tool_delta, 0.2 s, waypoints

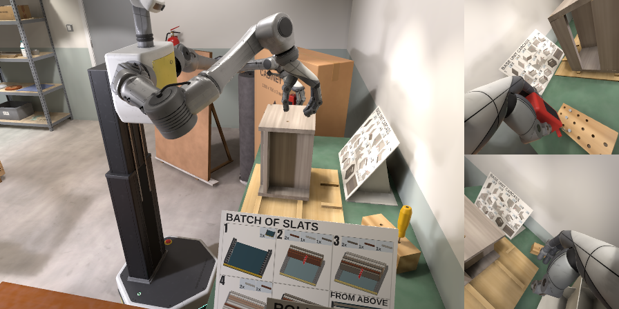R 180 323 925, -17 98 4, 98 18 -4, 43, tips 14 21 134, 25 80 135, 7 81 136, -11 81 131. L 295 550 1623, 0 100 0, -68 0 73, 35, tips 14 -25 134, 22 -76 135, 6 -77 135, -12 -65 130. Base. Camera 1509, -1 45 89, 100 3 0

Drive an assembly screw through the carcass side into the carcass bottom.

R500500500500500500501t500499500i500500500m500500500r500501500 L500500501500500500485t504450476i499532488m500520493r500502500 B500500500
